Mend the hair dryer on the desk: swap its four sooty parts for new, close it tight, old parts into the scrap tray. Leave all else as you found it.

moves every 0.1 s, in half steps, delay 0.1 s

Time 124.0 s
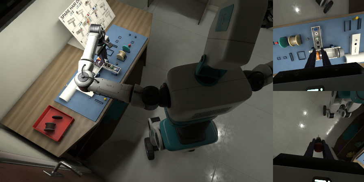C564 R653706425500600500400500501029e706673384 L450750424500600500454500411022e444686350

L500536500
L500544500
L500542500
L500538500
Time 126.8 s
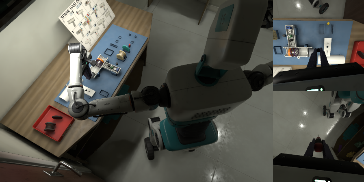C564 R653706425500600500400500501029e705673384 L426745383500600501471501404013e443688307

L436504391500486500500e527512424
L437504390499486502500e528510434
L438504388497486501500
L437502390498486499500
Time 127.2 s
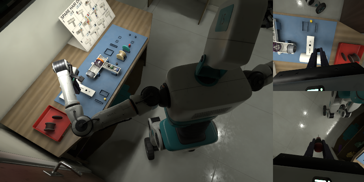C564 R653706425500600500400500501029e706673383 L412745359500600501482501402013e450690292

L437502390499486502500
L437502390499484502500e521502466
L435504389499484502500e518506474
L436508391499486502500e511504483
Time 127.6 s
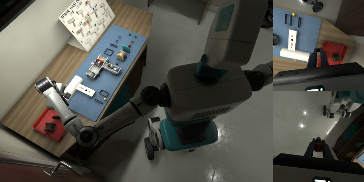C564 R653706425500600500400500501029e706673384 L399746334501600501493501400013e454691284

L443526403499488502500
L451546419499490502500
L469556450499494502500
L486554481
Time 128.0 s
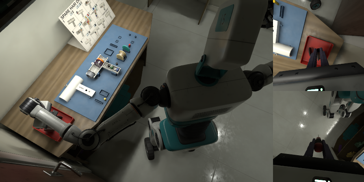C564 R653706425500600500400500501029e706673384 L387753314501600501502501400013e455692283

L497534498
hold
hold
hold
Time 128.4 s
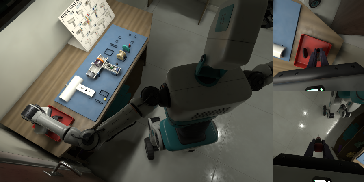C564 R653706425500600500400500501029e706673384 L386759313500600500502500400013e455692283

hold
L500526500
L500550500e502518501
L500554500500498500500
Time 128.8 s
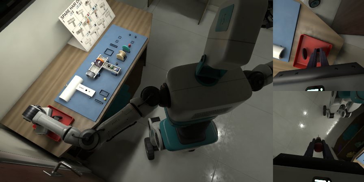C564 R653706425500600500400500501029e706673384 L386764313500600500502500400013e455694283

L500546500
L500526500
L500508500
hold
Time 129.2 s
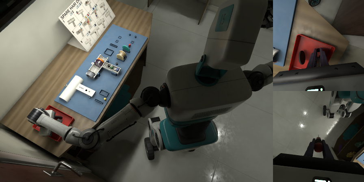C564 R653706425500600500400500501029e706673384 L386771313500600500503500400013e455695284

hold
L500500500500500500514
L500500500500500500509
hold
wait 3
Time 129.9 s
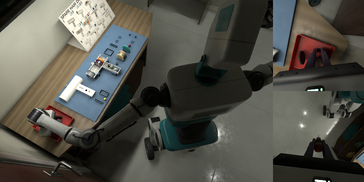C564 R653706425500600500400500501029e706673384 L386771313500600500503500400022e455695284

hold
hold
L500470500
L500438500
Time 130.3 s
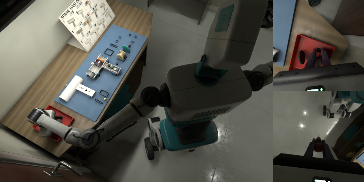C564 R653706425500600500400500501029e706673384 L386768313500600500503500400022e455695283

L504410505e503484495
L510394517500502500500e501486498
L529408546500508500500
L548434579498512499500
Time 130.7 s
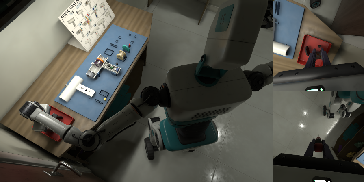C564 R653706425500600500400500501029e706673384 L389748318499600501500501400022e456691282

L562466598498512499500
L568490607500514500500
L571500609501514498500e484504523
L570502610499514497500e479508534
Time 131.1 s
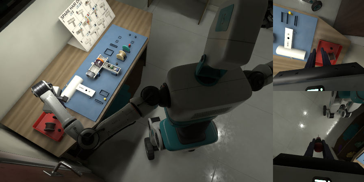C564 R653706425500600500400500501029e706673384 L403743340499600500490500400022e454690285

L569502612501516498500
L570500610501516498500
L571502609501514498500
L570500610501514498500
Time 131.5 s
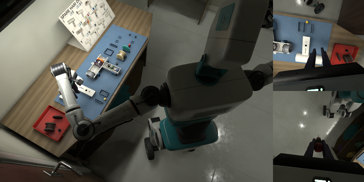C564 R653706425500600500400500501029e706673383 L419744364499600499479499402022e448689296

L568500609501514498500e471498575
L568500609501514498500
L570500608501514498500
L570500608501514498500
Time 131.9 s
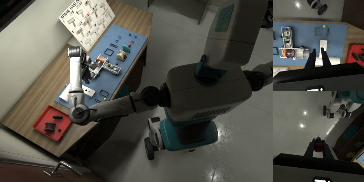C564 R653706425500600500400500501029e706673384 L434744388499600499469499405022e442687315

L568500607501514498500
L567500608503514499500
L565506604503514499500
L560514596503514499500
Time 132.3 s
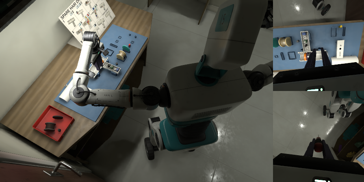C564 R653706425500600500400500501029e706673384 L449744411500600500459500409022e441686337

L543526568500510500500
L525534538
L510524517503502499500
hold
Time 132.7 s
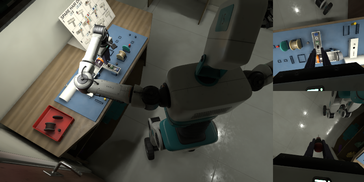C564 R653706425500600500400500501029e706673384 L455750422500600499455499411022e443687348

hold
hold
hold
L500518500
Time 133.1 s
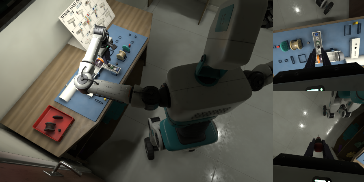C564 R653706425500600500400500501029e706673384 L455750422500600500454500411022e443687347

L500536500e499504502
L498544499e498504499
L499542502
L500536500
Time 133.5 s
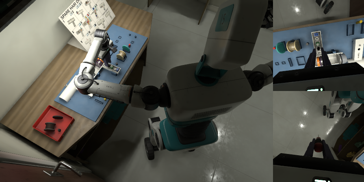C564 R653706425500600500400500501029e706673384 L455758422500600500454500411022e443689347

L500528500
L500516500
hold
L500500500
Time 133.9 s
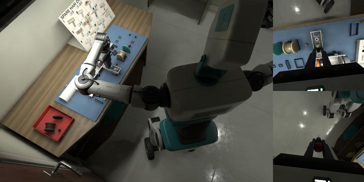C564 R653706425500600500400500501029e706673384 L455762422500600500454500411022e443690348

hold
L500500500500500500478
hold
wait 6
L500478500
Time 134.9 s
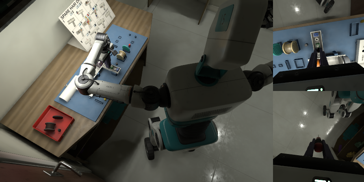C564 R653706425500600500400500501029e706673384 L455762422500600500454500411012e443690348

L498452499
L492426490500498500500
L484416474499496502500
L465438445498492499500
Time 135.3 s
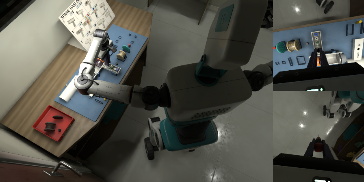C564 R653706425500600500400500501029e706673384 L454750420500600501455501411012e442686345

L445470417498488499500
L435492403498486499500
L435500400500486500500
L436504399499486502500
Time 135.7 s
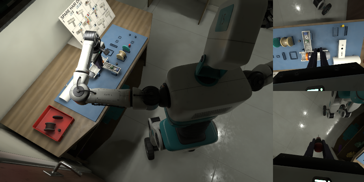C564 R653706425500600500400500501029e706673384 L442744402500600501463501407012e441687325

L436504399497484501500
L435504400498484499500
L435504400498486499500e519508419
Re499500502 L435504400499486502500e522512428
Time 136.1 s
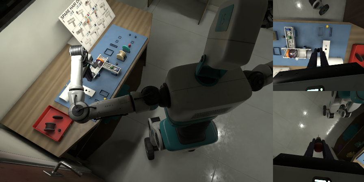C564 R653706425500600500400500501029e705673384 L428745380500600501474501403012e444688305

L435502400499486502500e525512435
L434502402500486500500
L435504400497484501500
L436504401499484502500
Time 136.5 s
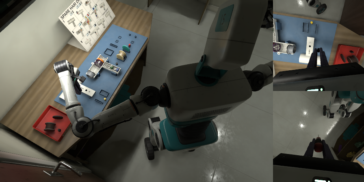C564 R653706425500600500400500501029e706673384 L414745358501600501485501401012e450690292

L436504401499486502500e524508461
L435504400499486502500
L435508403499486502500
L443528413499488502500
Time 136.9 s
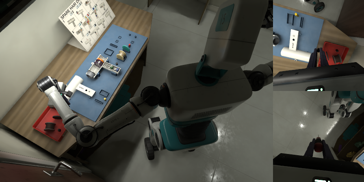C564 R653706425500600500400500501029e706673384 L400747337500600501496501400012e454690285

L455548431499490502500
L474556460e502514497
L488552485499498502500e500516500
L497530498e501502498
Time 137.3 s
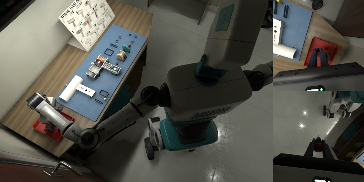C564 R653706425500600500400500501029e706673384 L392757324500600500502500400012e455692284

Le501498498
hold
hold
hold
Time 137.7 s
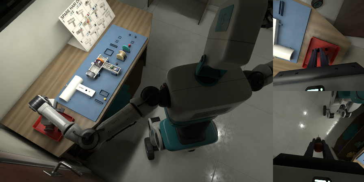C564 R653706425500600500400500501029e705673384 L392759324500600500502500400012e455692283

L500526500
L500550500
L499556502
L499546502500498500500
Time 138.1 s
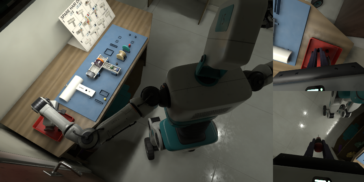C564 R653706425500600500400500501029e705673384 L392767324500600500502500400012e455693284

L500526500
L500508500
hold
hold
L500500500500500500514
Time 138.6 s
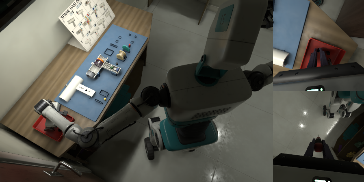C564 R653706425500600500400500501029e706673384 L391771324500600500503500400012e454693284

L500500500500500500510
hold
hold
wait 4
L500470500e502502497
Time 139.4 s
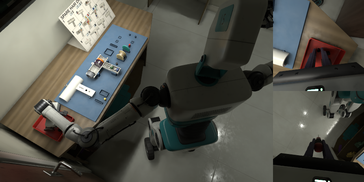C564 R653706425500600500400500501029e705673384 L392771324500600500503500400022e454693284

L500438500e503498495
L505410503500502500500e504486493
L518396510500504500500e501482496
L546408529500510500500e509488487
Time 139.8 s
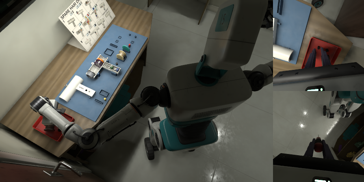C564 R653706425500600500400500501029e705673384 L392756325499600500502500400022e455691283

L577434547498518499500e512484482
L597466561498524499500e513480480
L607490567499526497500e510488485
L610500570501526496500e504498493
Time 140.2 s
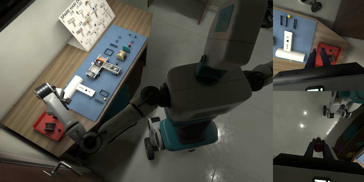C564 R653706425500600500400500501029e705673384 L409743335499600500488499401022e458688279

L610502570499526497500e499502502
L613500569501526498500e492502512
L613502569502526497500e485500519
L607508567501524496500e477500530
